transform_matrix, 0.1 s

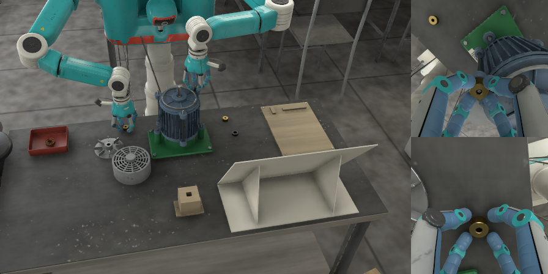R 361 -172 15, 0 1 -100, -49 87 1, 30, tips 0 -22 123, 22 0 123, 0 22 123, -22 0 123. L 423 83 218, 0 -1 -100, 99 14 0, 17, tips 0 15 122, 15 0 123, 0 -15 122, -14 0 123. Base. Camera 1606 -150 1118, -71 16 -69, 19 98 4
right matrix: -0.870 -0.493 -0.005 0.361 -0.493 0.870 0.008 -0.172 0.000 0.009 -1.000 0.015; gripper: 0.030; thumb: 0.000 -0.022 0.123; index: 0.022 0.000 0.123; middle: 0.000 0.022 0.123; ring: -0.022 0.000 0.123
left matrix: -0.137 0.991 -0.004 0.423 0.991 0.137 -0.008 0.083 -0.007 -0.005 -1.000 0.218; gripper: 0.017; thumb: 0.000 0.015 0.122; index: 0.015 0.000 0.123; middle: 0.000 -0.015 0.122; ring: -0.014 0.000 0.123
base: 0.000 0.000 0.000

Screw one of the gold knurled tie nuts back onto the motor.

right matrix: -0.870 -0.492 -0.004 0.361 -0.492 0.870 0.008 -0.171 -0.001 0.009 -1.000 0.015; gripper: 0.031
left matrix: 0.344 0.939 -0.003 0.424 0.939 -0.344 -0.004 0.083 -0.005 -0.001 -1.000 0.219; gripper: 0.002; thumb: 0.000 0.003 0.116; index: -0.004 0.000 0.112; middle: 0.000 0.001 0.113; ring: 0.004 0.000 0.112
